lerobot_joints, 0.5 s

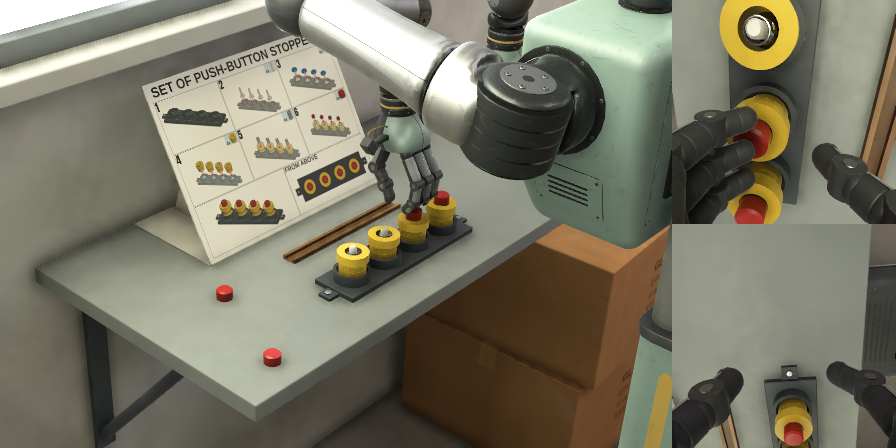R joints 122 52 -121 130 -74 11 -16, 415 -252 154, 1 0 -100, -100 -1 -1, 55, tips 0 -37 145, 23 103 129, 0 36 147, -23 100 131. L joints 101 4 -109 96 -70 16 2, 439 -38 88, -12 0 -99, 99 1 -12, 37, tips 0 28 145, 23 -26 147, 0 -27 145, -23 -26 146. Torso joints 691. Base. Camera -557 1239 942, 58 -65 -49, -73 -68 3
{"right_j1.pos": 121.7, "right_j2.pos": 52.1, "right_j3.pos": -121.2, "right_j4.pos": 129.7, "right_j5.pos": -73.7, "right_j6.pos": 10.6, "right_j7.pos": -16.4, "right_grip.pos": 44, "right_thumb_x.pos": 0.0, "right_thumb_y.pos": -36.6, "right_thumb_z.pos": 144.9, "right_index_x.pos": 23.0, "right_index_y.pos": 102.6, "right_index_z.pos": 128.9, "right_middle_x.pos": 0.0, "right_middle_y.pos": 36.2, "right_middle_z.pos": 146.7, "right_ring_x.pos": -23.0, "right_ring_y.pos": 100.4, "right_ring_z.pos": 131.1, "left_j1.pos": 101.4, "left_j2.pos": 3.7, "left_j3.pos": -109.4, "left_j4.pos": 95.7, "left_j5.pos": -70.2, "left_j6.pos": 16.5, "left_j7.pos": 2.1, "left_grip.pos": 30, "left_thumb_x.pos": 0.0, "left_thumb_y.pos": 28.0, "left_thumb_z.pos": 144.6, "left_index_x.pos": 23.0, "left_index_y.pos": -26.2, "left_index_z.pos": 146.5, "left_middle_x.pos": 0.0, "left_middle_y.pos": -27.0, "left_middle_z.pos": 145.1, "left_ring_x.pos": -23.0, "left_ring_y.pos": -26.4, "left_ring_z.pos": 146.3, "t1.pos": 690.6, "forward.pos": 0.0, "left.pos": 0.0, "turn_left.pos": 0.0}

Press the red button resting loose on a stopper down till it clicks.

{"right_j1.pos": 121.9, "right_j2.pos": 52.0, "right_j3.pos": -121.1, "right_j4.pos": 129.9, "right_j5.pos": -73.8, "right_j6.pos": 10.8, "right_j7.pos": -16.2, "right_grip.pos": 44, "right_thumb_x.pos": 0.0, "right_thumb_y.pos": -37.7, "right_thumb_z.pos": 145.0, "right_index_x.pos": 23.0, "right_index_y.pos": 102.3, "right_index_z.pos": 128.7, "right_middle_x.pos": 0.0, "right_middle_y.pos": 35.8, "right_middle_z.pos": 146.7, "right_ring_x.pos": -23.0, "right_ring_y.pos": 103.7, "right_ring_z.pos": 128.0, "left_j1.pos": 103.0, "left_j2.pos": 6.0, "left_j3.pos": -108.6, "left_j4.pos": 98.3, "left_j5.pos": -71.1, "left_j6.pos": 16.6, "left_j7.pos": 2.2, "left_grip.pos": 29, "left_thumb_x.pos": 0.0, "left_thumb_y.pos": 28.2, "left_thumb_z.pos": 144.5, "left_index_x.pos": 23.0, "left_index_y.pos": -26.2, "left_index_z.pos": 146.6, "left_middle_x.pos": 0.0, "left_middle_y.pos": -26.4, "left_middle_z.pos": 147.7, "left_ring_x.pos": -23.0, "left_ring_y.pos": -26.0, "left_ring_z.pos": 146.3, "t1.pos": 690.0, "forward.pos": 0.1, "left.pos": 0.1, "turn_left.pos": 0.0}
